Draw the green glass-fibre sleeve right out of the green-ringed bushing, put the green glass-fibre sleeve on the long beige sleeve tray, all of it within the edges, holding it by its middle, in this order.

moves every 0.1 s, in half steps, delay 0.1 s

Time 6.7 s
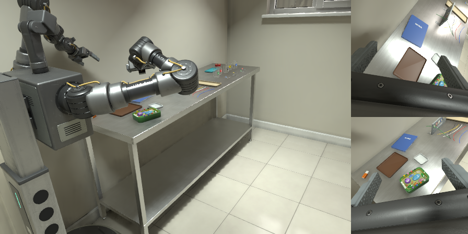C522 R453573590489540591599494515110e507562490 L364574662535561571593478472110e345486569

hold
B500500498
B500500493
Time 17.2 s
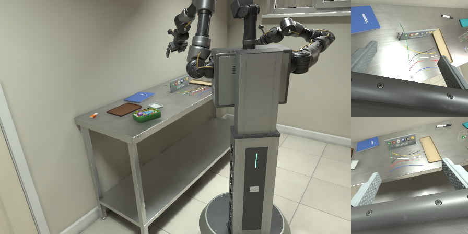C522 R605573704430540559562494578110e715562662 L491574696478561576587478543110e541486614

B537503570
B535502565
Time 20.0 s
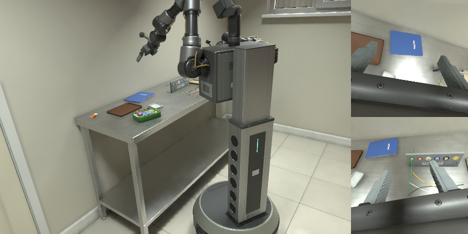C522 R527599735419545538541497591070e637576743 L445574679450561561564478574110e522487623

R434586518496514498500e435564493
R434586518496514498490
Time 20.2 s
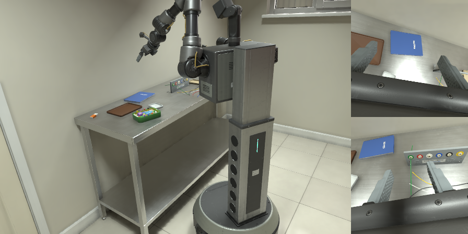C522 R521608736422547541546498589061e629582743 L445574679450561561564478574110e522487623

R437586519496514498500
R437584516498516497492
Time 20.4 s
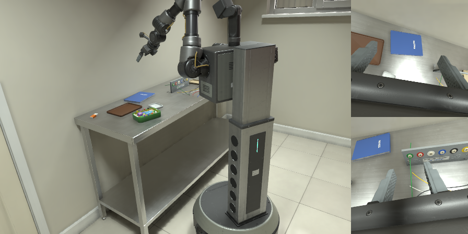C522 R514616738424548544550499587051e622588742 L445574679450561561564478574110e522487623

R442578515498514497500
R448568513496512498500
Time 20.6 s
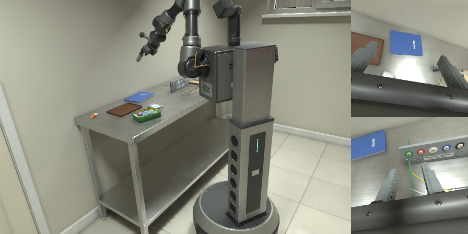C522 R508625740427550548554499584043e616595740 L445574679450561561564478574110e522487623

R463550510497508500500
R477530506500506500500
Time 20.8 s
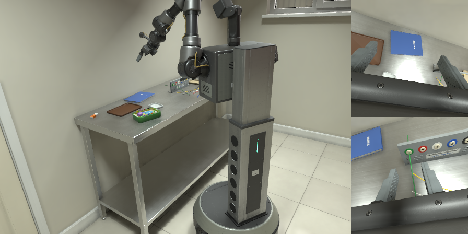C522 R503632741430551549557500582043e611600738 L445574679450561561564478574110e522487623

R491514504500504500500
R497504502500502500497
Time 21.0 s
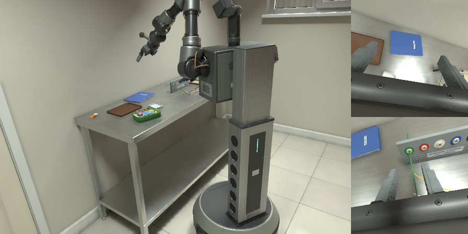C522 R501634742431551551559500581043e609602737 L445574679450561561564478574110e522487623

hold
hold
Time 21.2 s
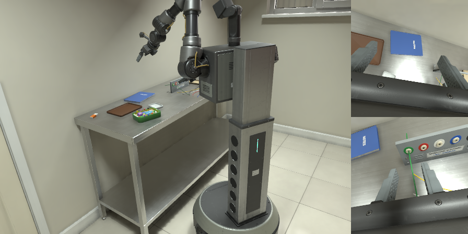C522 R501635742431551551559500581041e609602736 L445574679450561562564478574110e522487623

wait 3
R494506505
R485516511500500503491
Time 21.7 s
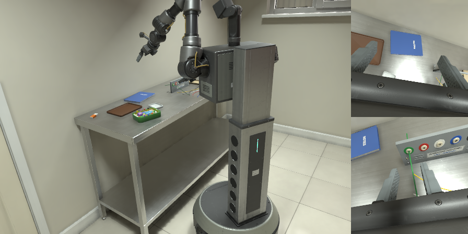C522 R501635742431551551559500581040e609602736 L445574679450561562564478574110e522487623

R472530520502500506500
R464542526505500506487
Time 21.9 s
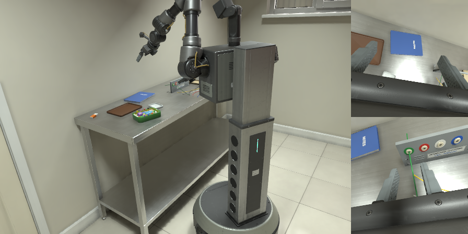C522 R499636743431551551559500581040e608602736 L445574679450561562564478574110e522487623

R463542527505500506500
R469536522504500505500
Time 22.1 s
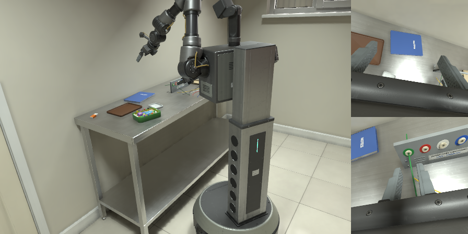C522 R496640745430549552559500581027e607604735 L445574679450561562564478574110e522487623

R479526518
R484520512
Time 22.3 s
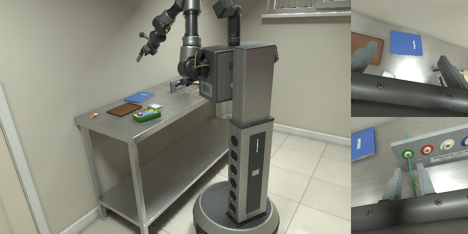C522 R492644748429547552559500580027e606605735 L445574679450561561564478574110e522487623

R490510507
R497504502500500500497
